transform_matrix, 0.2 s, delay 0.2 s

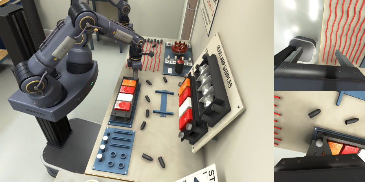R 404 175 78, 0 0 -100, 49 -87 0, 21. L 229 459 130, 0 0 -100, 99 16 0, 104. Base. Camera 681 -679 773, -22 71 -67, 95 31 2
right matrix: 0.874 0.485 0.003 0.404 0.485 -0.874 -0.002 0.175 0.001 0.003 -1.000 0.078; gripper: 0.021
left matrix: -0.164 0.986 0.002 0.229 0.986 0.164 -0.001 0.459 -0.001 0.002 -1.000 0.130; gripper: 0.104
base: 0.000 0.000 0.000

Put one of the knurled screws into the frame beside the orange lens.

right matrix: 0.874 0.485 0.001 0.404 0.485 -0.874 0.000 0.175 0.001 0.000 -1.000 0.074; gripper: 0.000
left matrix: -0.164 0.986 0.002 0.229 0.986 0.164 0.000 0.459 0.000 0.002 -1.000 0.130
